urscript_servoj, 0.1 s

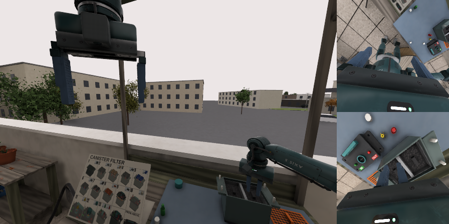R joints 72 78 -65 88 -94 97 -111, 428 -505 205, 0 -1 -100, 87 49 0, 22. L joints 165 -3 -134 56 -10 111 -138, 352 20 607, 0 0 -100, 0 -100 0, 110. Torso joints 479. Base. Camera 118 -27 608, 95 -29 -14, -29 -96 0
servoj([1.2546, 1.3640, -1.1330, 1.5339, -1.6462, 1.6944, -1.9287]) # right
rq_move(204) # right
servoj([2.8735, -0.0502, -2.3447, 0.9738, -0.1671, 1.9374, -2.4161]) # left
rq_move(0) # left
set_torso([0.479])
set_base([0.000, 0.000, 0.0000])

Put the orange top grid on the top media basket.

servoj([1.1849, 1.5525, -1.1359, 1.6966, -1.5657, 1.6230, -1.6223]) # right
set_base([0.000, 0.000, 0.0002])
